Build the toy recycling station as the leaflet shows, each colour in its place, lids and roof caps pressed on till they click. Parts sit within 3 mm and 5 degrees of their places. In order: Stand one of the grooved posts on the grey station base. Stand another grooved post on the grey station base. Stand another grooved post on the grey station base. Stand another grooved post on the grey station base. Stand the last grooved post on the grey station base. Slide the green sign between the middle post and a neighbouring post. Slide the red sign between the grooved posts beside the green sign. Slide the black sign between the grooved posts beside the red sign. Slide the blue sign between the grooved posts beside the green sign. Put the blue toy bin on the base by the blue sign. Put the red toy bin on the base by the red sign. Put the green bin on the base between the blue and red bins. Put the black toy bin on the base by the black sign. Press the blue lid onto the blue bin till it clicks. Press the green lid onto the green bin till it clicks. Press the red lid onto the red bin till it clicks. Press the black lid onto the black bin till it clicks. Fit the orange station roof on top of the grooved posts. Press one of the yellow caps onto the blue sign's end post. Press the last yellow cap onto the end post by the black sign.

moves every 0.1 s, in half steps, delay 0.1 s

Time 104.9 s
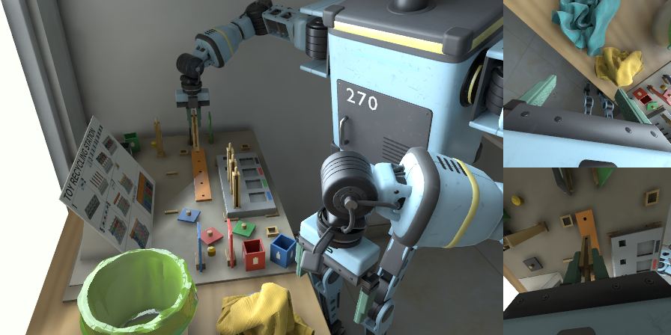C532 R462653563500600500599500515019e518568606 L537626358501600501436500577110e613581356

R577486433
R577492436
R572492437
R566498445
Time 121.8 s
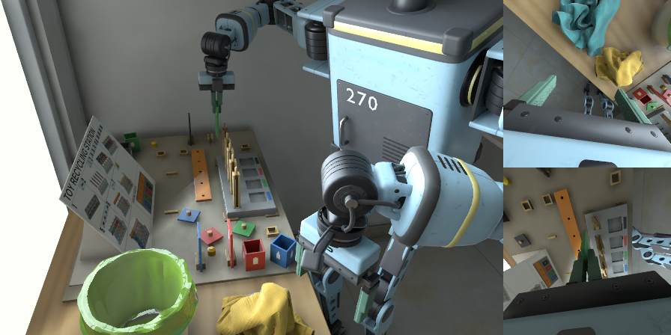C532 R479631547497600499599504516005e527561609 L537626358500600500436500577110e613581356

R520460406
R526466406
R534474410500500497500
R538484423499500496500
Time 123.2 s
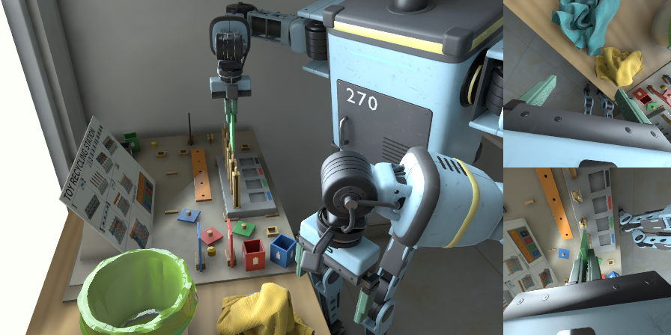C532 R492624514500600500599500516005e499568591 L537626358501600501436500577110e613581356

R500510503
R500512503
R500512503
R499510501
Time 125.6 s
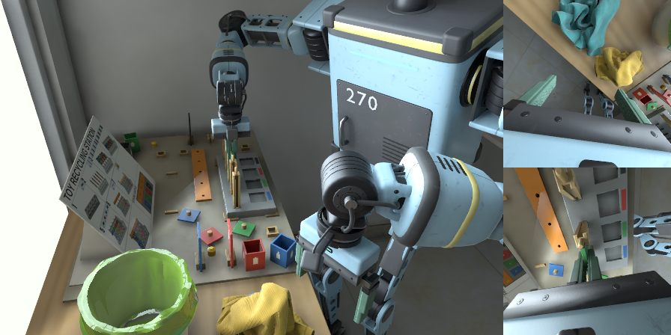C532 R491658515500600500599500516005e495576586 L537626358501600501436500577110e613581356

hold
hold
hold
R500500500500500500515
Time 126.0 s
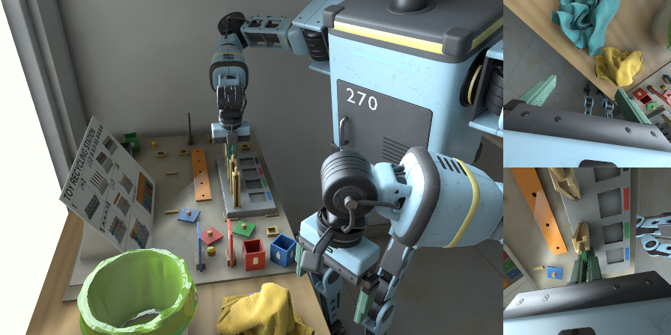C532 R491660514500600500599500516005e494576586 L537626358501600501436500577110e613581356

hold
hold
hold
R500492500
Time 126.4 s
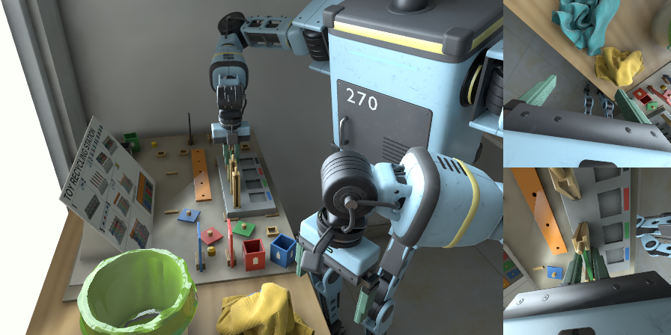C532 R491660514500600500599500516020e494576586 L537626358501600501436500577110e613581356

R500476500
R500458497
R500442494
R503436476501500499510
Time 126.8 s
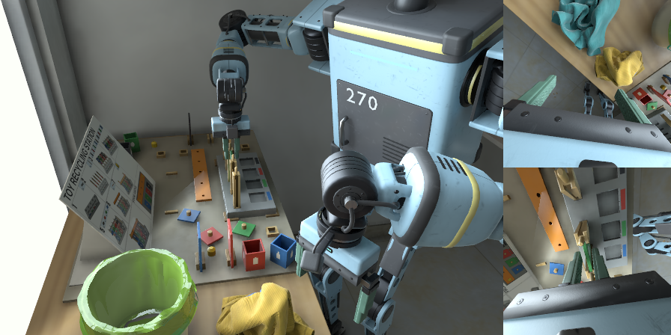C532 R491651514500600500599500516020e496574587 L537626358501600501436500577110e613581356

R505442446e467502460
R505460420
R502480404501500499500
R502498398
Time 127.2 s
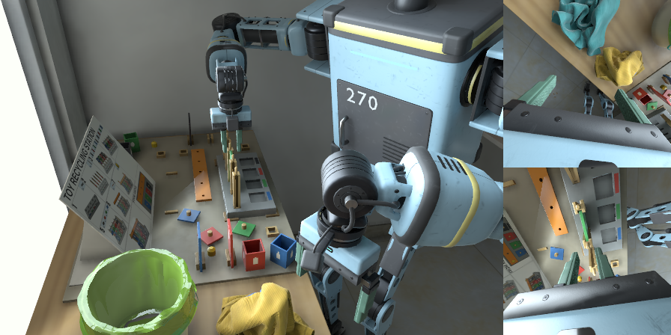C532 R492642498501600501599499516030e486576574 L537626358501600501436500577110e613581356

R502506395
R502512395
R502516395
R501518397
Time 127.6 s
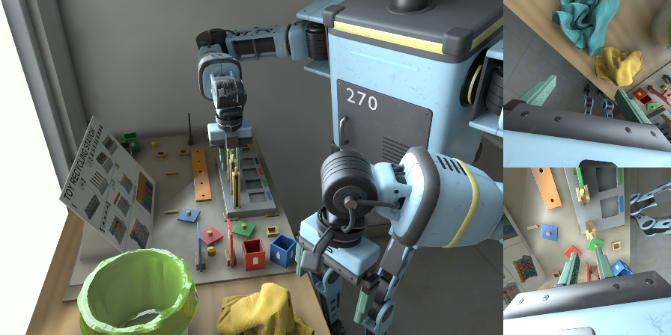C532 R492644475501600501599499516030e477583549 L537626358501600501436500577110e613581356

R502522398e489518399
R502524398e496516401
R499526398e503518402
R499528406499500501500
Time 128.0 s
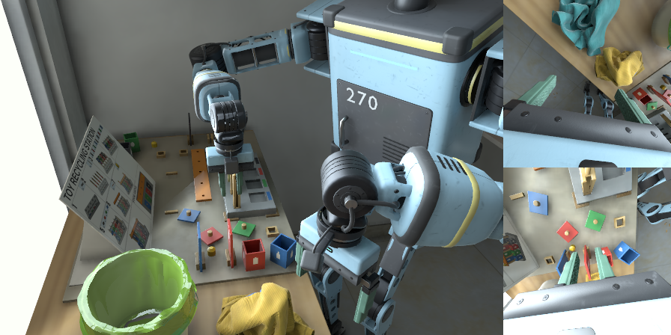C532 R493649455501600501599498516030e476586532 L537626358501600501436500577110e613581356

R500526419
R500524441
R500522467
R499516487
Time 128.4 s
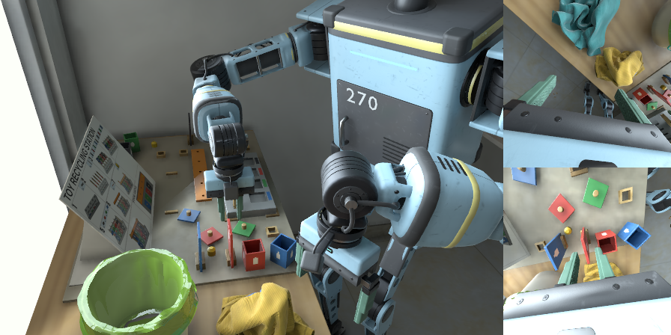C532 R493654439501600501599499516030e479590515 L537626358501600501436500577110e613581356

R499508496499500501500
R499504499
hold
hold
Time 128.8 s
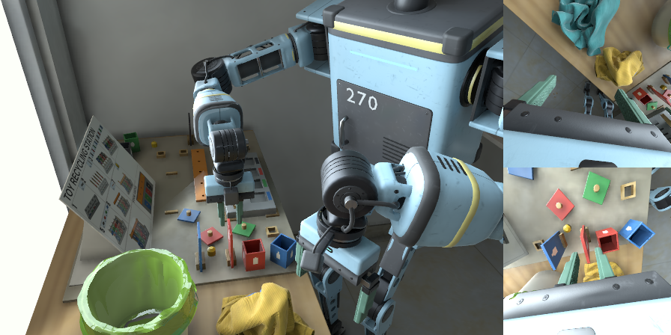C532 R492656438500600500599500516030e479591513 L537626358501600501436500577110e613581356

hold
R499512501
R497526503499500501500
R497540503
R496544501
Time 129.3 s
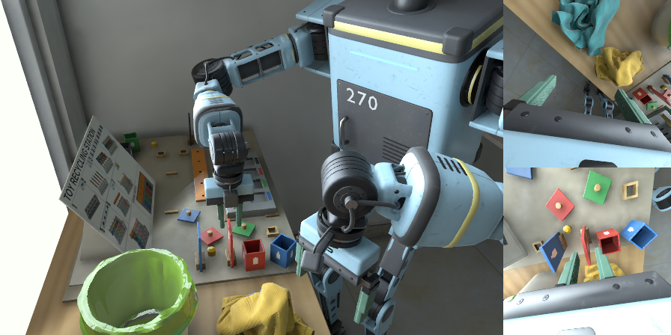C532 R492660438500600500599500516030e480594513 L537626358501600501436500577110e613581356

R499538501
R500524500
R500512500
hold
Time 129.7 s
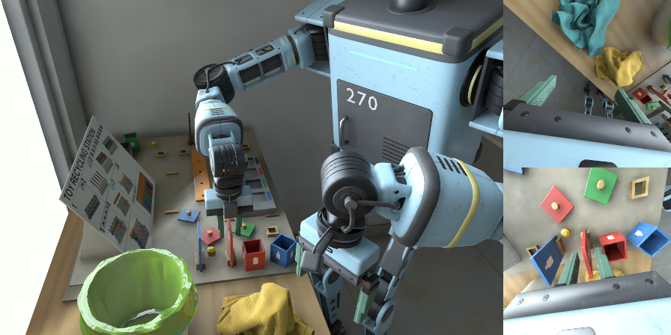C532 R492667438500600500599500516030e481596513 L537626358501600501436500577110e613581356

hold
R500500500500498500470
hold
hold
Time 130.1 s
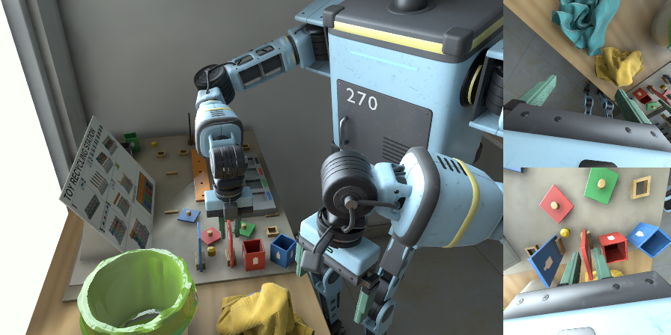C532 R492667438500600500599500517010e481596513 L537626358501600501436500577110e613581356

hold
hold
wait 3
R500486500
R499470501
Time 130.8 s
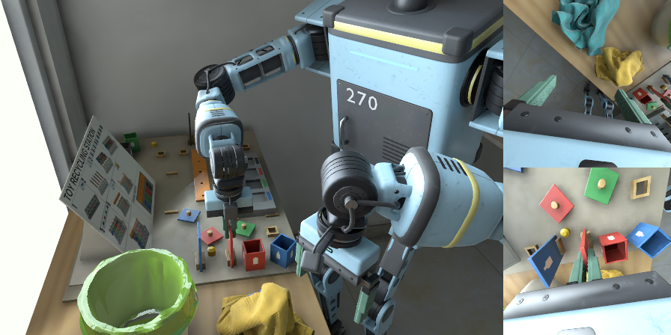C532 R492667438500600500599500517005e481596513 L537626358501600501436500577110e613581356

R498458507
R499454517
R497452541
R493456566
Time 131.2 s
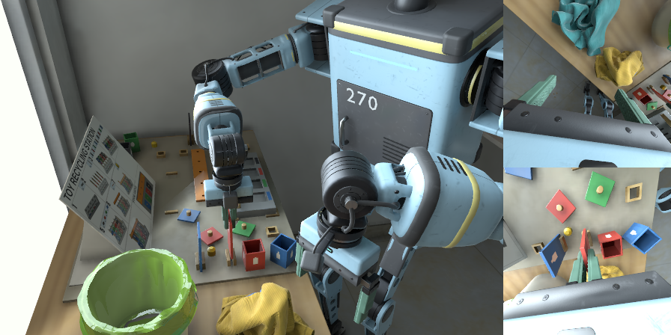C532 R492659440500600499599500517005e479593516 L537626358501600501436500577110e613581356

R492458583500502500500
R491456592501502501500
R491454594501500501500
R491456592
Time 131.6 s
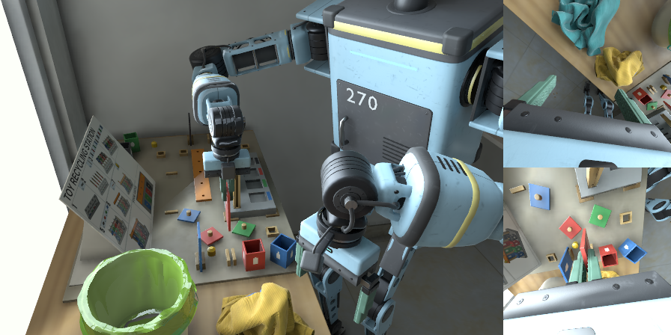C532 R490648460499600499599502516005e476585538 L537626358501600501436500577110e613581356

R490458593501500501500e507462594
R488458594
R491458594
R491458594501500501500
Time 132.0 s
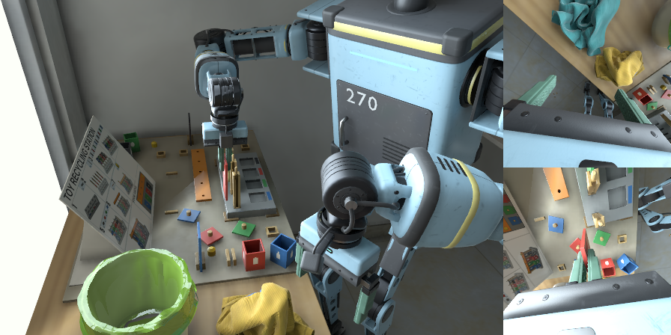C532 R488639478498600499599503516005e478579554 L537627358501600501436500577110e613581356

R491460594
R491458594
R493458593
R494460595
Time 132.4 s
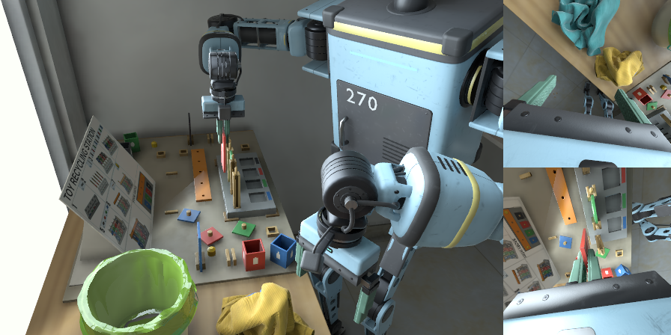C532 R486630499497600499599503516005e487573576 L537626358501600501436500577110e613581356

R500466595
R503472595
R509484584502500496500
R515496570
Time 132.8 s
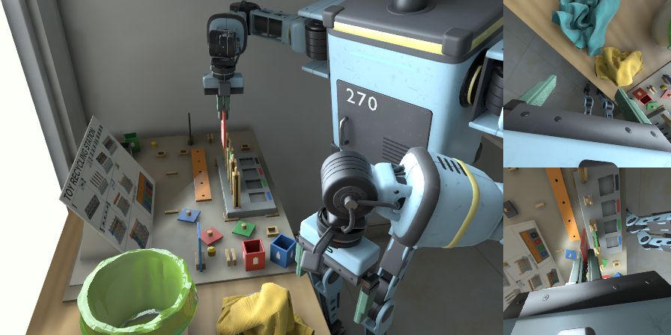C532 R486622523497600499599503516005e508565599 L537626358501600501436500577110e613581356

R512508546502502496500
R507512523
R502510509
R501506504e503506500
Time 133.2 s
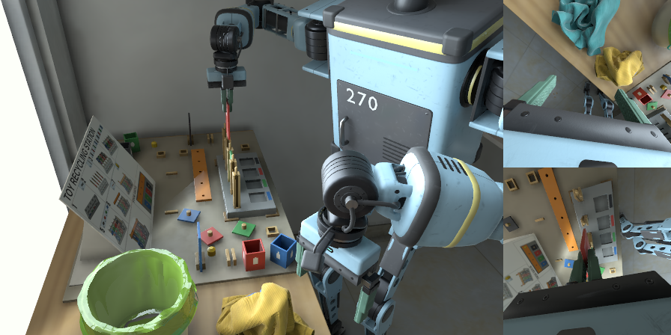C532 R489623531500600500599500515005e515564603 L537626358501600501436500577110e613581356

hold
hold
hold
hold
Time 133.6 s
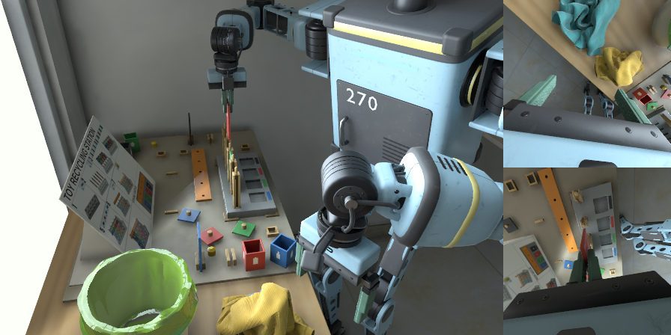C532 R489624532500600500599500515005e515564604 L537626358501600501436500577110e613581356

R500502500
R500506500
R500510500
R500512500
R500512500500498500500
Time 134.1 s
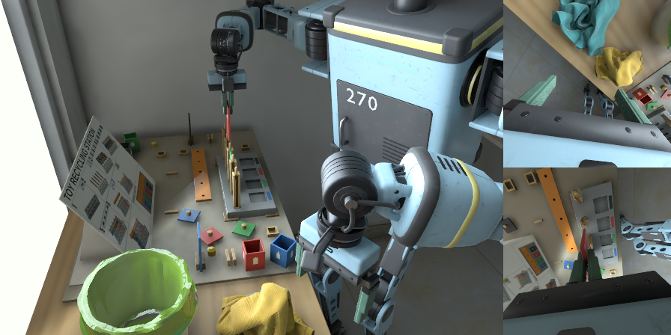C532 R489626532500600500599500515005e515564603 L537626358501600501436500577110e613581356

R500510500
R500510500
R501512501
R501512501
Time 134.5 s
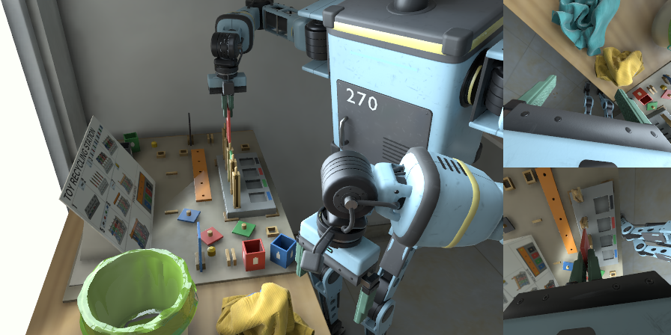C532 R489628532500600500599500516005e515564603 L537626358501600501436500577110e613581356

R500510500
R500510500
R500512500
R500512500
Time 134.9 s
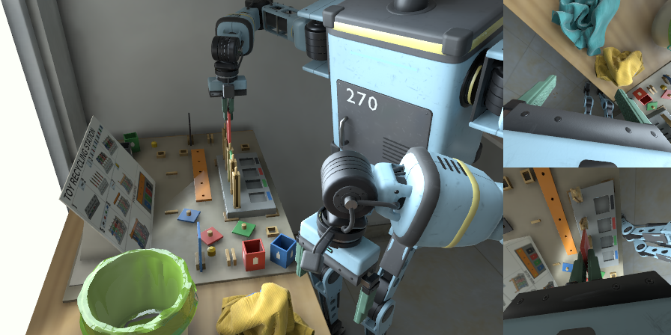C532 R489631532500600500599500516005e515564603 L537626358501600501436500577110e613581356

R499510499
R500508500
hold
hold
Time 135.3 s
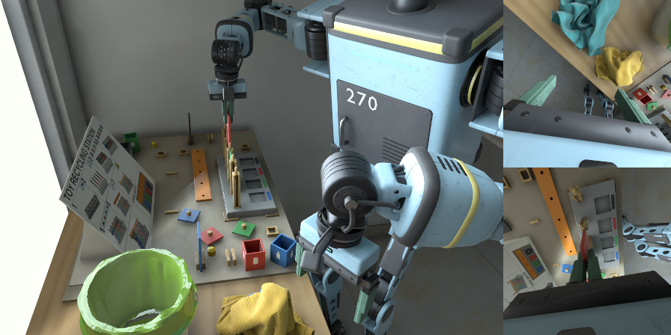C532 R489633532500600500599500516005e514564603 L537626358501600501436500577110e613581356

hold
R500514500
R500532500
R499554499
R500570500
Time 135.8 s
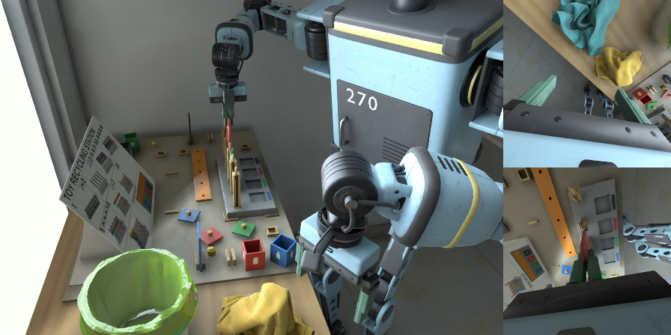C532 R489638532500600500599500516005e512565602 L537626358501600501436500577110e613581356

R500576500
R500576500
R500562500499502501500
R500544500
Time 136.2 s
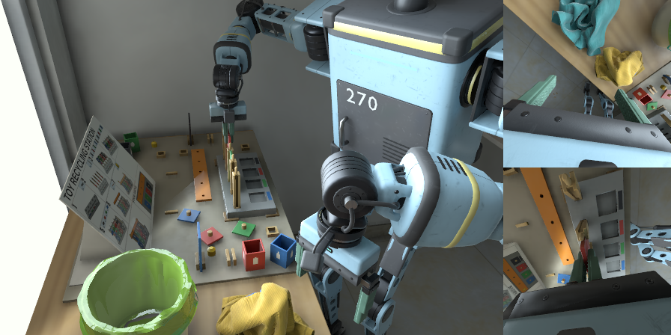C532 R489654532500600500599500516005e507567598 L537626358501600501436500577110e613581356

R500530500
R501520501
R500510500
hold
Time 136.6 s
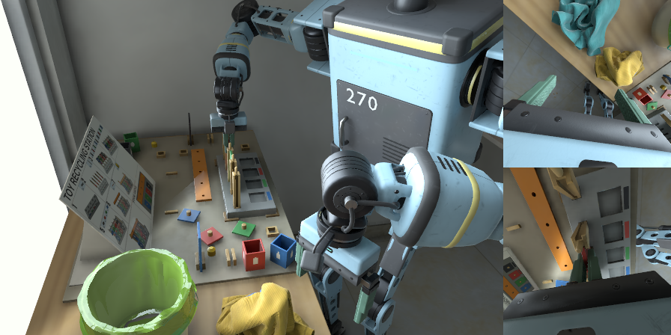C532 R489660532500600500599500515005e506568597 L537626358501600501436500577110e613581356

hold
R500500500500500500515
hold
hold
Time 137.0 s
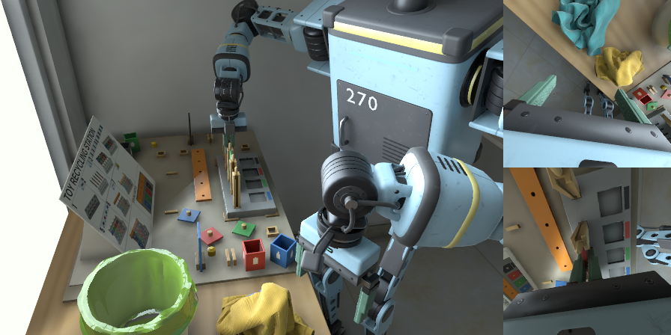C532 R489660532500600500599500515019e506568597 L537626358501600501436500577110e613581356

hold
R500492500
R500476500
R497454503
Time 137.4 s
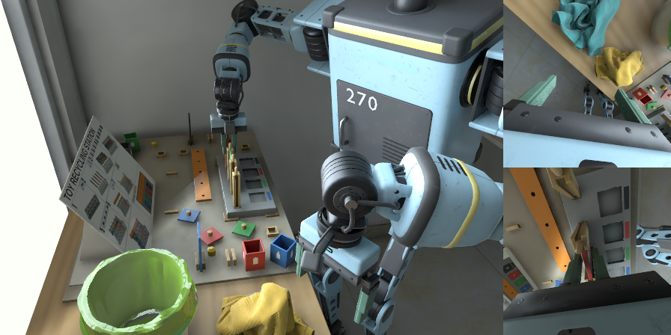C532 R489659532500600500599500515020e506567598 L537626358501600501436500577110e613581356

R497432506e531490523
R488430522501500499510
R475442544500500497500
R461466568
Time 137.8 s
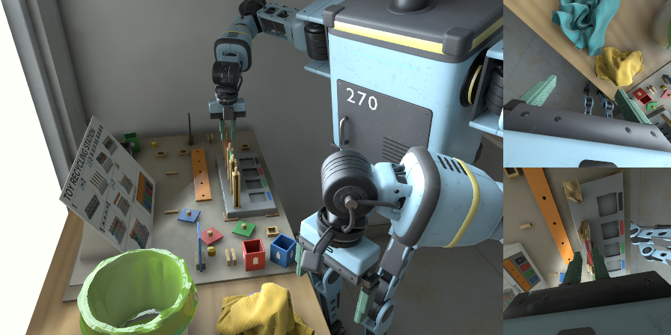C532 R487645535500600500599500515028e515564604 L537626358501600501436500577110e613581356

R451490583
R446506592e542490519
R443512595e531496513
R442516593e518496508
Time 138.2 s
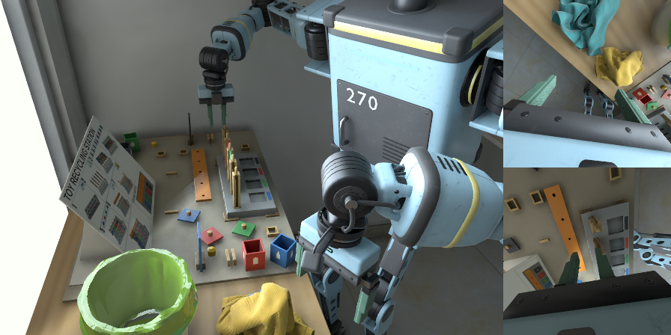C532 R477643551501600499599499515030e523562607 L537626358501600501436500577110e613581356

R443516595501500501500e510498505
R445518594e500502500
R445520594e496506498
R443520592
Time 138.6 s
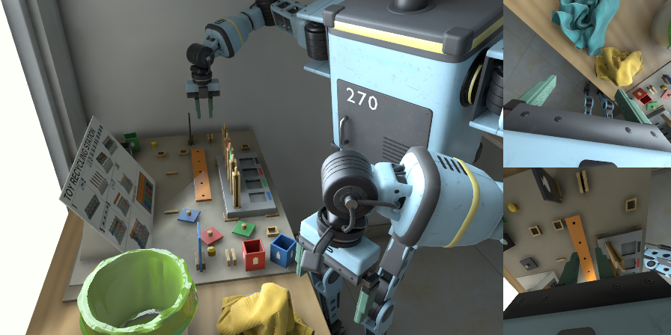C532 R463647575501600500599499515030e525562608 L537627358501600501436500577110e613581356

R443520592501498501500
R448522585
R455522576503500503500
R468520557
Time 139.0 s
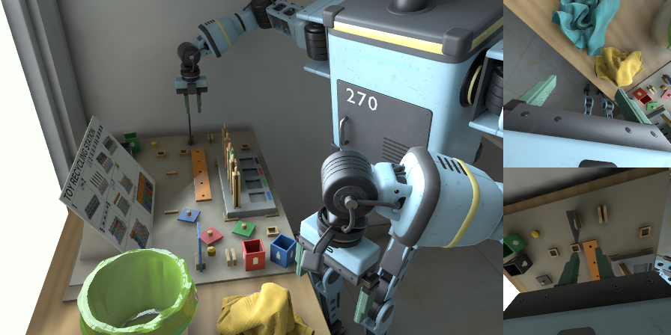C532 R452652594501600500599499516030e519564606 L537626358501600501436500577110e613581356

R480520534
R491516517
R496510504
hold
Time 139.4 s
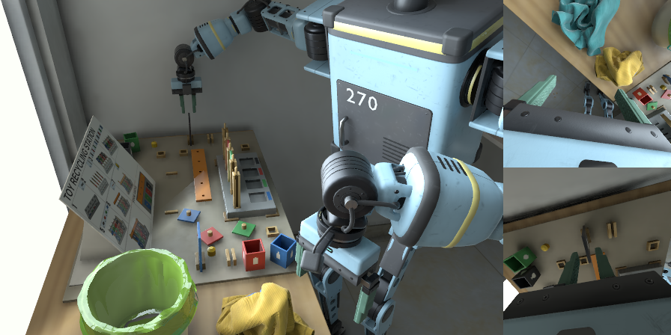C532 R448656601500600500599500516030e516565604 L537626358501600501436500577110e613581356

hold
hold
hold
R500512500
R500528500499500499500
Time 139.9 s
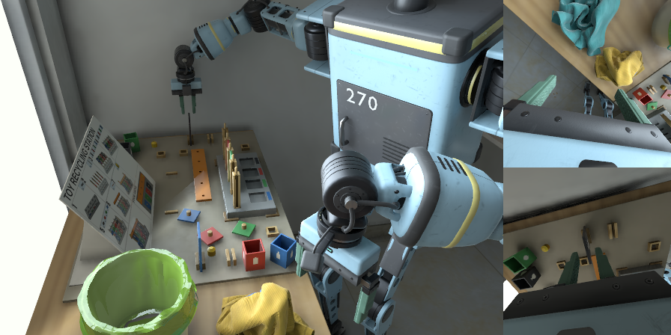C532 R448656601500600501599500515030e516565604 L537626358501600501436500577110e613581356

R500540500
R500544500
R500536500
R500524500
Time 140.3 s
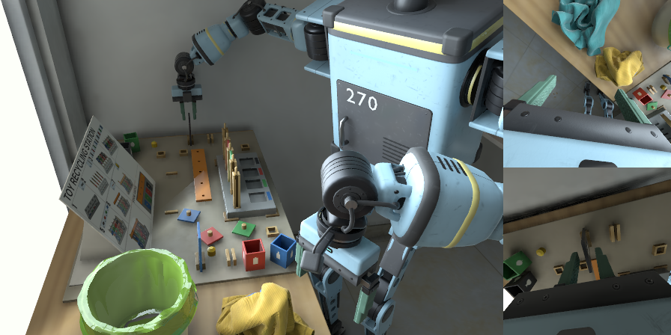C532 R448665601501600500599499516030e511568601 L537626358501600501436500577110e613581356

R500512500
hold
hold
R500498500500500500470
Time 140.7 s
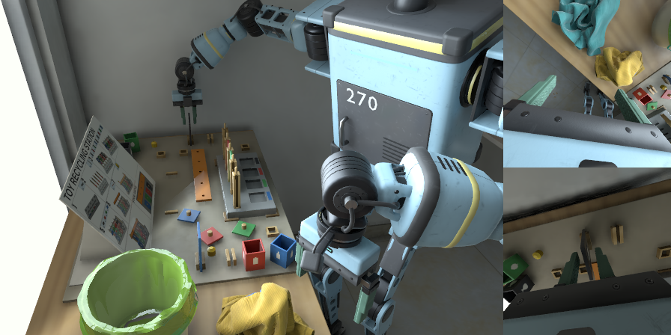C532 R448667601500600500599500516030e510568601 L537626358501600501436500577110e613581356

hold
R500500500
hold
hold
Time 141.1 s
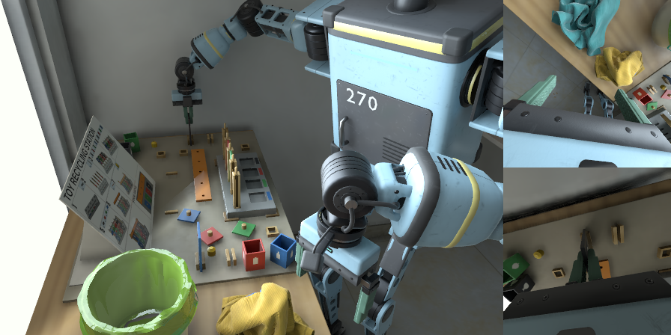C532 R447667601500600500599500516005e510568601 L537626358501600501436500577110e613581356

hold
R501484501e512502508
R503466500
R507452493
R515446484500500500500
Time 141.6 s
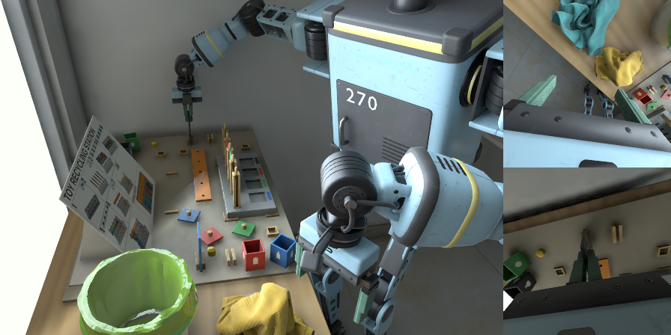C532 R447662601500600500599500516005e514567603 L537626358501600501436500577110e613581356

R526442460
R540442440499500501500
R547442427e550484522
R552442423
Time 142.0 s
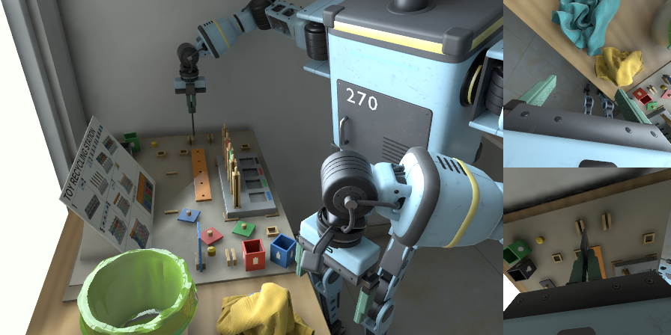C532 R453651593499600500599501516005e522563607 L537626358501600501436500577110e613581356

R553444422497500500500
R555446420
R552446420
R553446422e518496505
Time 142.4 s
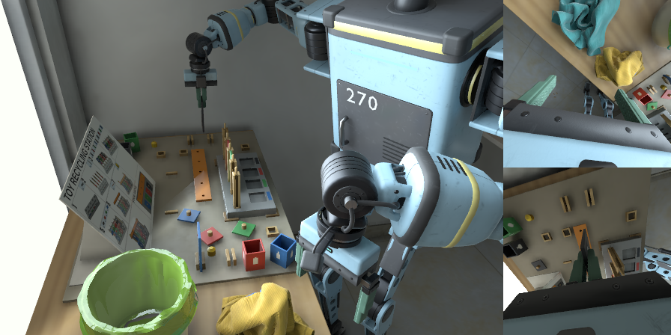C532 R466637574498600499599502516005e531558610 L537626358501600501436500577110e613581356

R556450422e511500503
R557452423e508498503
R557458432e504498502
R552470444500502497500e496500498
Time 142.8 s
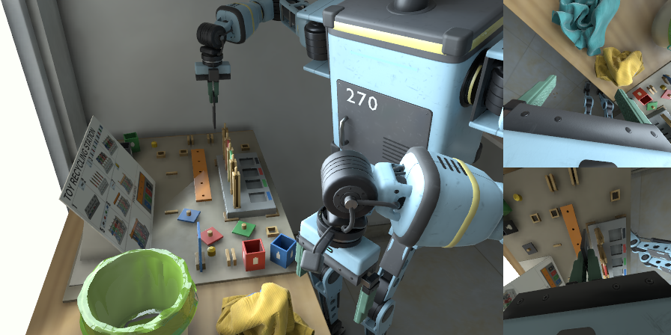C532 R479626557498600499599502516005e534558611 L537626358501600501436500577110e613581356

R537486464e493500498
R522502480500500497500e493502498
R510506491
R504504496
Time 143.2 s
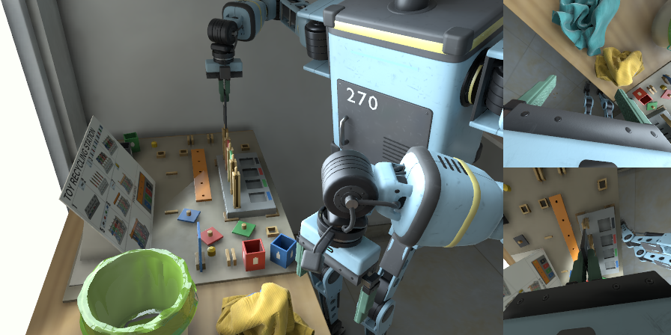C532 R486623550500600500599500515005e532558611 L537626358501600501436500577110e613581356

hold
hold
hold
hold
R499506499
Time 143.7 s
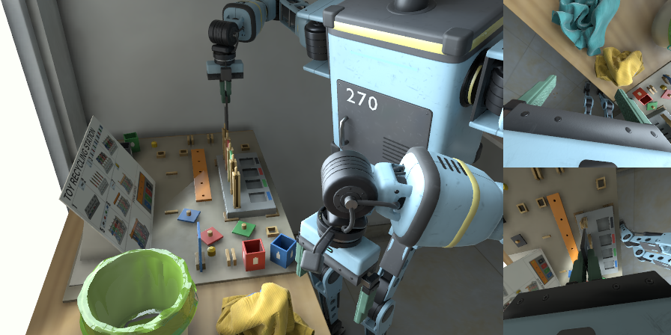C532 R486624550500600500599500515005e533558611 L537626358501600501436500577110e613581356

R499510499
R499510499
R500510500
R501512499
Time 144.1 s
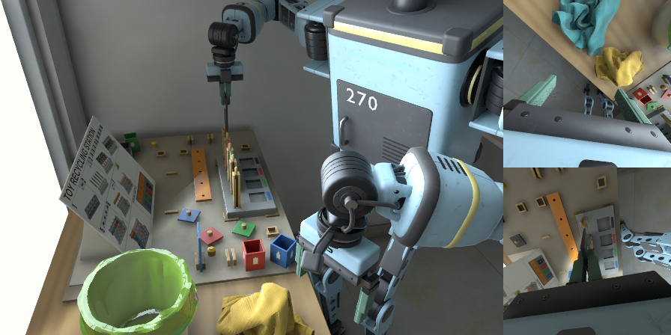C532 R486626550500600500599500515005e532558610 L537626358501600501436500577110e613581356

R501512499
R499512499
R499510499
R500510500
